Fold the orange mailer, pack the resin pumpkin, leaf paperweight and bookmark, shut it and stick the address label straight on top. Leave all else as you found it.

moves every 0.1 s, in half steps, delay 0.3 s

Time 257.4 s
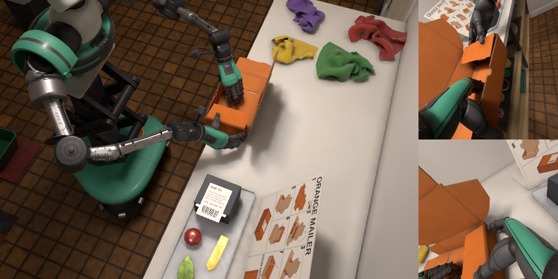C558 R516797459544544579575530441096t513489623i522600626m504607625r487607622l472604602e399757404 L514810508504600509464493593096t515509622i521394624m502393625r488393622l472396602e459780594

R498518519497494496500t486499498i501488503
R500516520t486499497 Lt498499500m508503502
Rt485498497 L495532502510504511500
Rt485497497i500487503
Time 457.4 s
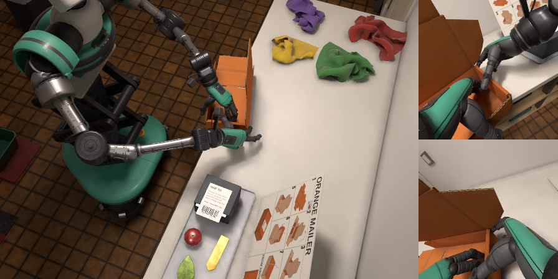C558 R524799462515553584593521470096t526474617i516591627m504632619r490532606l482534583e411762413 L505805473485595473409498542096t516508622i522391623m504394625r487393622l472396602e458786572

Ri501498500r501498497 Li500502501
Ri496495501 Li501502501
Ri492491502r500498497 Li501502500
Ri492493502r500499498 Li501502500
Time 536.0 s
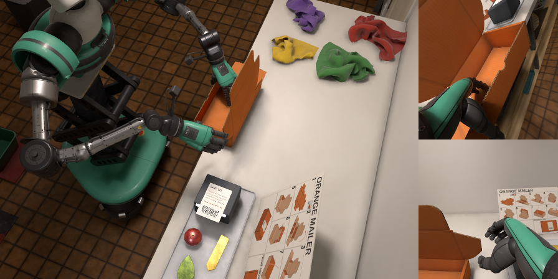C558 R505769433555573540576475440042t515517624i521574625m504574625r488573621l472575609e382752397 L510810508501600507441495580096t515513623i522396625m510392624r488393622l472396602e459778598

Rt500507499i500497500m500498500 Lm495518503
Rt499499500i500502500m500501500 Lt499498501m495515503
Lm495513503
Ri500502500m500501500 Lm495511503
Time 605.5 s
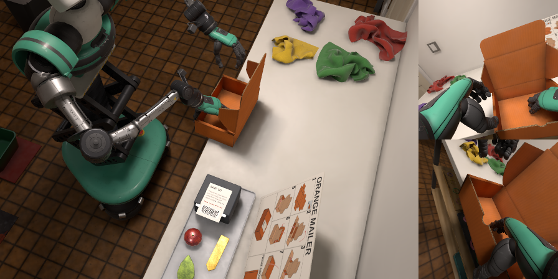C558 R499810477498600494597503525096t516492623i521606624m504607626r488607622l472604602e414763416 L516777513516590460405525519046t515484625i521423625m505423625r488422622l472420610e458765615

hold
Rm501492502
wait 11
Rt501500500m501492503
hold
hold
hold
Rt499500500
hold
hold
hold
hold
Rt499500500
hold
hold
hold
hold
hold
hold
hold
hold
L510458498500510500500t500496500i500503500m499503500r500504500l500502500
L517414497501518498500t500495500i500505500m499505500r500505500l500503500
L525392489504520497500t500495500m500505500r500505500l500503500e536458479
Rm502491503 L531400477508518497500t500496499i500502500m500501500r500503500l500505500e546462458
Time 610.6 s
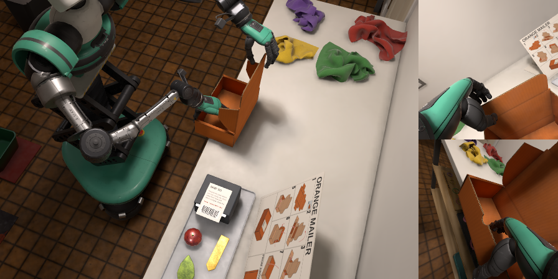C558 R499810477498600494597503525096t516492623i521606624m504606626r488607622l472604602e414763415 L538744487512596476411521540034t515478624i521429626m504429625r488428622l472426610e479745575

L506504501
hold
hold
hold
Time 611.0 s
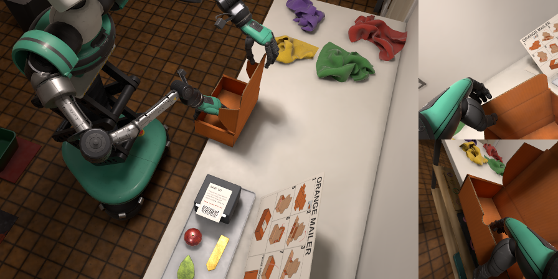C558 R499810477498600494597503525096t515492623i521606624m504606625r488607622l472604602e414763415 L539744487512596476411521540034t515478624i521429626m504429625r488428622l472426610e479745576

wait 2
Lt500499500i500502500r500501500
Lt500494500i500506500m500505500r500505500l500504500
Rm500492502 Li500507500r500505500
Lt500495500i500507500m500505500r500505500l500504500
Lt500495500i500507500m500505500r500505500l500505500
Lt500496500i500507500m500505500r500505500l500505500
Rm501492503 Lt500496500i500507499m500505500r500505500l500506500
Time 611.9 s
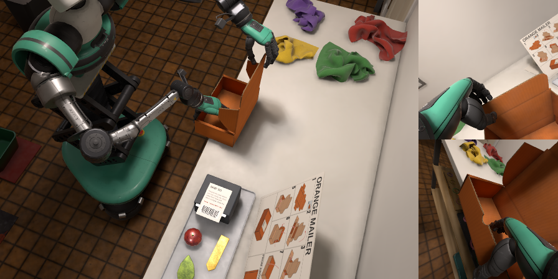C558 R499810477498600494597503525096t515492623i521606624m504606625r488607622l472604602e414763415 L539745487512596476411521540025t515474625i521434626m504432625r488432622l472429610e479746576

Lt500495500i500507499m500505500r500505500l500506500
Lt500495500i500506500m500505500r500505500l500506500
Rt501500500 Lt500495500i500505500m500505500r500506500l500506500
Lt500495500m500505500r500506500l500506500
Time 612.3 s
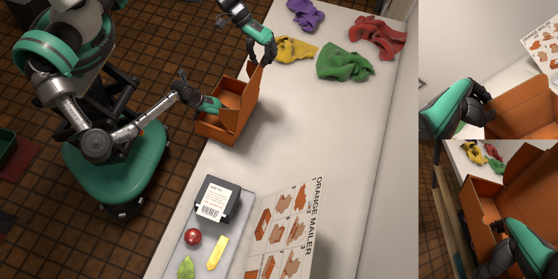C558 R499810477498600494597503525096t515492623i521606624m504607625r488607622l472604602e414763416 L539745487512596476411521540013t515469625i521442626m504438625r488438622l472435610e479746576

Lm500505500r500506500l501506499
Lt500498500m500503500r500505500l501505499
Lt501484494i499510496m500503498r500506500l500506500
Rt499500500m502492503 Lt503470486i499517492m501505496r500505498l500505500
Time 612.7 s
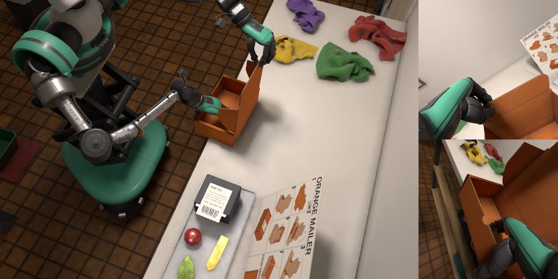C558 R499810477498600494597503525096t516492623i521606624m504607625r488607622l472604602e414763416 L539745487512596476411521540002t515464625i521448626m504445625r488445622l472442610e479746576

Lt505461478i498522489m501508495r501507497l501502499
L505502498500500500500t505463479r501507496l502504499
Lt505463479i500522489
L505502498l502504499
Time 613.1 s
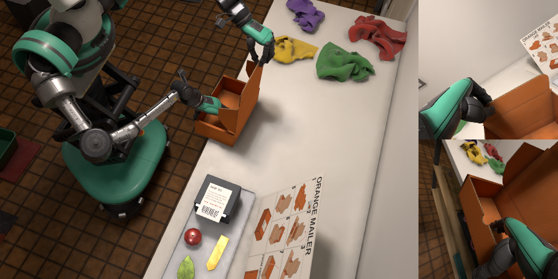C558 R499810477498600494597503525096t516492623i521606624m504607625r488607622l472604602e414763416 L539745487512596476411521540000t515462625i519449625m504448624r487449623l471448610e479745576

Ll502504498
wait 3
Rm501491504
hold
hold
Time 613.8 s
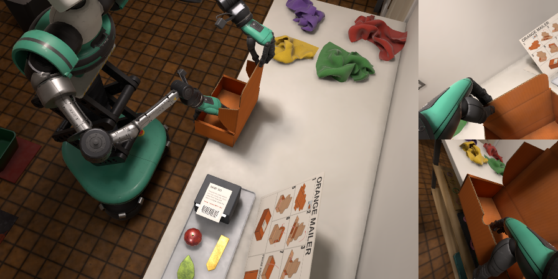C558 R499810477498600494597503525096t516492623i521606624m504606625r488607622l472604602e414763416 L539745487512596476411521541000t516461624i521450625m505449624r487450622l472448610e479745576

Lm500506497r502507497l503503499
L502504501494500493500
L496504503487504481500
Rm501492502 L493506506480508471500e486536558
L491508505478510468500
L491508505478510468500
L491508505479510470500
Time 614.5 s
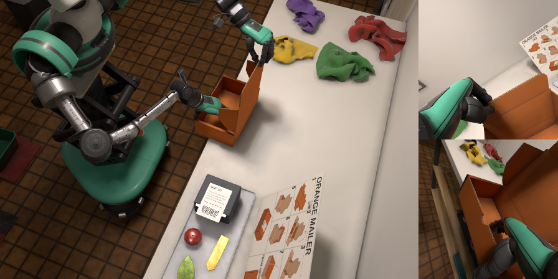C558 R499810477499600495597503525096t516492623i521606624m504606626r488607622l472604602e414763415 L538745487517594472413528541000t516461624i521449625m504449624r487450622l473448610e478748579

L494510504479510470500
L494512504478510468500i497524488m500505498l500502499
L494512504478510468500
L493512506478510468500t503464480i497526487
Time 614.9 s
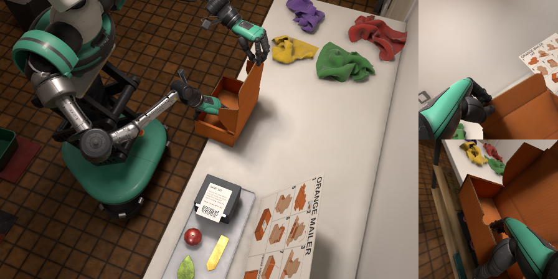C558 R499810477498600494597503525096t516492623i521606624m504606625r488607622l472604602e414763415 L536745488535583457426553542000t516461624i521448626m504449624r488451621l474449609e474756591

L494514504476510467500
L494514504476512467500
L491514505479512470500
L489514506480510473500
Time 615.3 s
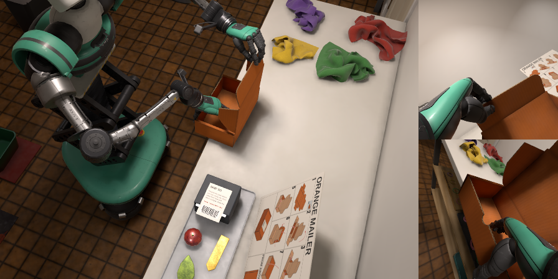C558 R499810477498600494597503525096t516492623i521606624m504606625r488607622l472604602e414763415 L534745489548567443443573537000t516460624i521446626m504449624r488452621l473450609e468765598

Rt499500500 L483522508485506480500i497528485m501503498r500502499l499500500
L475534511
L475548511
L483560508t503466482m500505498r501504498
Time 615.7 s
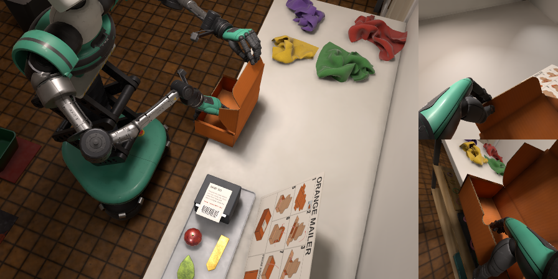C558 R499810477498600494597503525096t516492623i521606624m504606625r488607622l472604602e414763415 L532747490555548431462587530000t516460624i521446626m504450624r488453621l474451608e460775601

L495556502
Rt500499500 L505540498
Rt500497500 Lt505465480i497525487r502507497
Rt500496500
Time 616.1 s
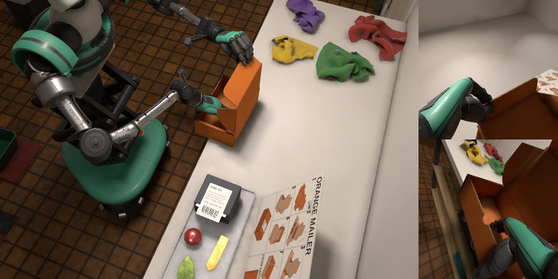C558 R499810477498600494597503525096t515492623i521606624m504607625r488607622l472604602e414763416 L526753493557542429467591527000t515459623i521447626m504448624r487450622l473451608e451784603

hold
hold
hold
Rm502490503
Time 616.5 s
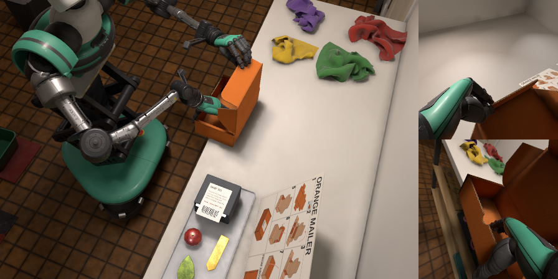C558 R498810477498600494597503525096t515487623i521606624m504607625r488607622l472604602e414763416 L525756493557541429468591527000t515461624i521449626m504448624r487450622l473451608e449786602

hold
Rt500501499
Lt504468484i498521490m500504499r501506497
L505522498t502486495i499509496m500502499r501502499
Rt500502501m502490503 L500530504503500508500t500501500i501500500m500499500r500499500
Rt501504502 L498536508t500501500i501499500l500499500
Rt501505502m502490503 L498536510503500508500t500501500i500498500m500499500r500499500l500497500
Rt500504501 L501536507505500509500t500500499i499498499m500499499r500500499l500497500
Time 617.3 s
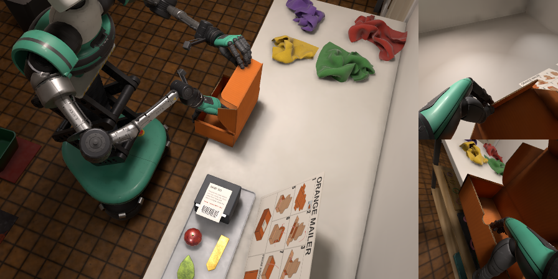C558 R499810477498600494597503525096t515488622i521606624m504607625r488607622l472604602e414763416 L525756494557541429468591527000t515461624i521448626m504448624r487449622l473451608e448786602

Rt499501500m501489503 L505536503507500510500t500501499i500495500m500498499r500498499l499495500
L509538500507498510500t501507499i500488499m501492499r500494499l499488500
L509538500506498511500t501513499i500484500m501489499r501490498l499483501
Rm501489503 L508536497506500511500t501517499i499484500m501482499r501486497l500480501
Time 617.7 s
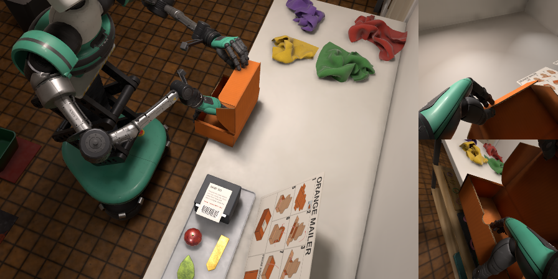C558 R498810477498600494597503525096t516493624i521606624m504607625r488607622l472604602e414763415 L522760495556544429466590528007t514467625i522446626m503442626r487442623l473448608e445787605

L509534495506500511500t500510500m501484499r502490497
L510534493507500510500t500503500m500488499r501491497l501492500
L511536492507498510500r501497498
L519540487508498511500m500499500r500499499
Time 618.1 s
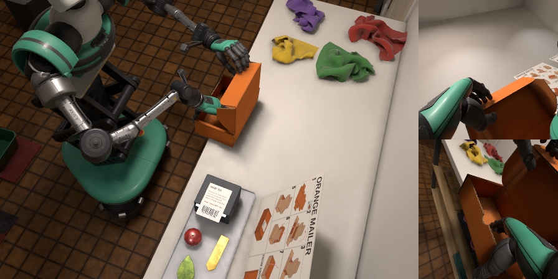C558 R499810477498600494597503525096t516492623i521606624m504607625r488607622l472604602e414763416 L522765496554549431462587531034t515479624i521430625m504428625r487427622l472430609e445786606

L528546482508500512500m500503501
L536544479507500510500m500505501r500504501
Rm502489503 L540538481m500507501r500506501
L531524486m500506501r499507502
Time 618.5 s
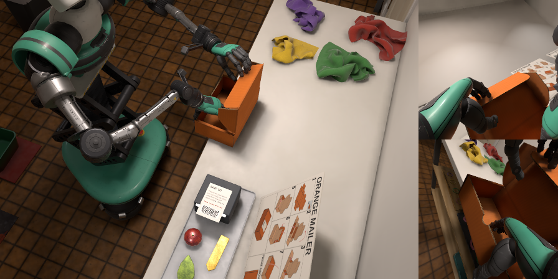C558 R499810477498600494597503525096t516492623i521606624m504607625r488607622l472604602e414763416 L523771494552553433458584534047t515482624i521425626m504415624r488415619l473423609e447785606

Lm500505501r499507502
L491496509r499507501
L467480524r500509501e486486540
L450476541r500508500
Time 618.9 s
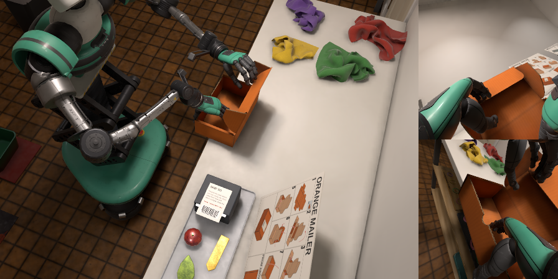C558 R499810477498600494597503525096t516492623i521606624m504606625r488607622l472604602e414763416 L529777491550557435455582536043t515482624i521425626m505422625r488418620l473423609e450785602

L450486552
L451496559
L453498558r499500500
L468498540r500497500
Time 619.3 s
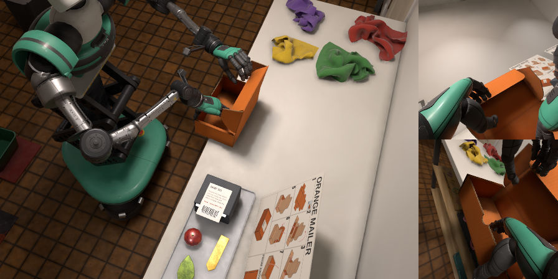C558 R499810477498600494597503525096t516492623i521606624m504606625r488607622l472604602e414763416 L522773495550557435455581536042t515482624i521425626m505425626r488426622l473423609e447783608

L488500516r500496500
hold
hold
Rm501489503
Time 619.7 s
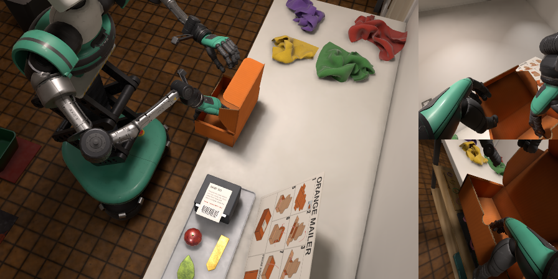C558 R499810477498600494597503525096t516492623i521606624m504606625r488607622l472604602e414763416 L512772506550557435455581537042t515482624i521425626m505425626r487428621l473423609e438780620

hold
hold
hold
hold
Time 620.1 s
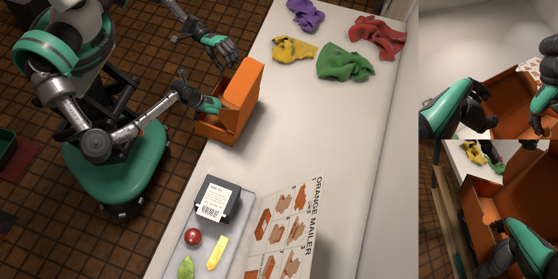C558 R499810477498600494597503525096t516492623i521606624m504606625r488607622l472604602e414763416 L512772507550557435454581537042t515482624i521425626m505425626r488425621l473423609e437780620

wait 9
Rm501490503
hold
hold
hold
hold
hold
hold
hold
Rt501500500
hold
hold
Rt499500500
hold
hold
Rm501490504
hold
hold
hold
hold
Rm502490502
hold
Rm502491502
hold
hold
Rm501491503
hold
hold
hold
hold
Rt499500500
hold
hold
hold
hold
hold
hold
hold
Rt500501500
hold
hold
hold
hold
hold
hold
hold
hold
Rm501491502
hold
hold
Rm501491503
hold
hold
hold
hold
hold
Rm501491504
hold
hold
hold
hold
hold
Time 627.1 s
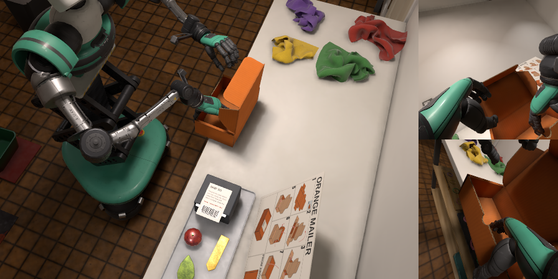C558 R499810477498600494597503525096t516492623i521606624m504606626r488607622l472604602e414763416 L512772507550557435454581537042t515482624i521425626m505425626r488425621l473423609e437780620

hold
hold
hold
Rm501491502
hold
hold
Rt501500500
hold
Rm502491503
hold
Rt499500500
hold
hold
Rm501491503
hold
Rt499501500
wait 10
Rm501491504
hold
hold
Rm501491503
hold
hold
Rm501491502
hold
hold
hold
hold
hold
